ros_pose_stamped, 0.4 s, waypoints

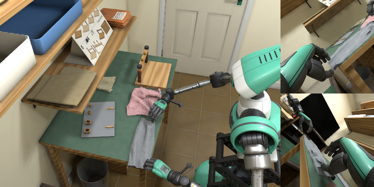R 557 -57 44, 36 71 -61, -1 66 75, 30, tips 15 24 124, 21 69 125, 4 69 125, -13 69 122, -28 71 109. L 503 270 34, 63 -23 -74, -69 27 -67, 29, tips 15 -25 124, 21 -68 126, 4 -69 125, -13 -69 122, -27 -72 110. Base. Camera 360 1049 1286, 19 -71 -67, -97 -26 0
right_pose: {position: {x: 0.5567, y: -0.0573, z: 0.0439}, orientation: {x: 0.073, y: 0.894, z: 0.408, w: 0.167}}
right_gripper: {position: 0.0298}
right_thumb: {thumb_x: 0.0149, thumb_y: 0.0243, thumb_z: 0.1242}
right_index: {index_x: 0.0208, index_y: 0.0692, index_z: 0.1255}
right_middle: {middle_x: 0.0039, middle_y: 0.0692, middle_z: 0.1250}
right_ring: {ring_x: -0.0127, ring_y: 0.0693, ring_z: 0.1218}
right_little: {little_x: -0.0276, little_y: 0.0712, little_z: 0.1090}
left_pose: {position: {x: 0.5031, y: 0.2701, z: 0.0335}, orientation: {x: -0.529, y: 0.769, z: -0.292, w: 0.209}}
left_gripper: {position: 0.0291}
left_thumb: {thumb_x: 0.0152, thumb_y: -0.0247, thumb_z: 0.1244}
left_index: {index_x: 0.0215, index_y: -0.0685, index_z: 0.1256}
left_middle: {middle_x: 0.0044, middle_y: -0.0691, middle_z: 0.1251}
left_ring: {ring_x: -0.0127, ring_y: -0.0695, ring_z: 0.1217}
left_little: {little_x: -0.0272, little_y: -0.0715, little_z: 0.1096}
base: {forward: 0.0000, left: 0.0000, turn_left: 0.000}

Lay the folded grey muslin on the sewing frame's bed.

right_pose: {position: {x: 0.5462, y: -0.0733, z: 0.0449}, orientation: {x: 0.073, y: 0.894, z: 0.409, w: 0.167}}
right_gripper: {position: 0.0302}
right_thumb: {thumb_x: 0.0148, thumb_y: 0.0244, thumb_z: 0.1242}
right_index: {index_x: 0.0207, index_y: 0.0691, index_z: 0.1255}
right_middle: {middle_x: 0.0040, middle_y: 0.0692, middle_z: 0.1250}
right_ring: {ring_x: -0.0124, ring_y: 0.0693, ring_z: 0.1216}
right_little: {little_x: -0.0282, little_y: 0.0720, little_z: 0.1096}
left_pose: {position: {x: 0.4866, y: 0.2788, z: 0.0317}, orientation: {x: -0.529, y: 0.769, z: -0.292, w: 0.209}}
left_gripper: {position: 0.0293}
left_thumb: {thumb_x: 0.0152, thumb_y: -0.0248, thumb_z: 0.1244}
left_index: {index_x: 0.0215, index_y: -0.0683, index_z: 0.1255}
left_middle: {middle_x: 0.0045, middle_y: -0.0693, middle_z: 0.1247}
left_ring: {ring_x: -0.0128, ring_y: -0.0694, ring_z: 0.1218}
left_little: {little_x: -0.0271, little_y: -0.0716, little_z: 0.1096}
base: {forward: -0.0001, left: 0.0000, turn_left: 0.000}
